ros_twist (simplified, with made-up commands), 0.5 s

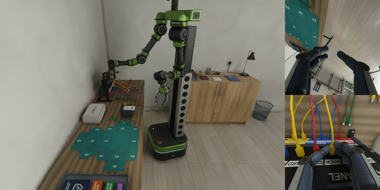R 648 -275 981, 8 5 -100, 15 99 6, 7, tips 0 -13 145, 12 10 146, -12 11 147. L 281 428 1021, 33 34 -88, -94 6 -33, 22, tips 0 20 146, 12 -19 147, -12 -19 147. Base. Camera 703 1517 1706, -21 -86 -46, -97 24 -1

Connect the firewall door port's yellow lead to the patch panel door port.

right_twist: {linear: {x: 0.015, y: -0.004, z: 0.000}, angular: {x: 0.00, y: -0.03, z: 0.00}}
right_gripper: {position: 0.000}
right_thumb: {thumb_x: 0.000, thumb_y: 0.000, thumb_z: 0.000}
right_index: {index_x: 0.000, index_y: 0.000, index_z: 0.000}
right_middle: {middle_x: 0.000, middle_y: 0.000, middle_z: 0.000}
left_twist: {linear: {x: -0.002, y: 0.000, z: 0.000}, angular: {x: 0.00, y: 0.00, z: 0.00}}
left_gripper: {position: 0.022}
left_thumb: {thumb_x: 0.000, thumb_y: 0.000, thumb_z: 0.000}
left_index: {index_x: 0.000, index_y: 0.000, index_z: 0.000}
left_middle: {middle_x: 0.000, middle_y: 0.000, middle_z: 0.000}
cmd_vel: {linear: {x: 0.000, y: 0.000}, angular: {z: 0.000}}
